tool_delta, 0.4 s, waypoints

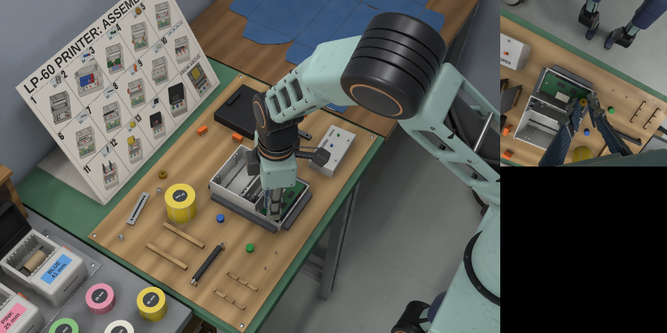R 44 1042 702, -1 100 0, 16 0 -99, 17. Base. Camera 1093, 0 79 61, 100 0 0

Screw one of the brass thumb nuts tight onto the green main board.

R500501501500501502510 B500500500
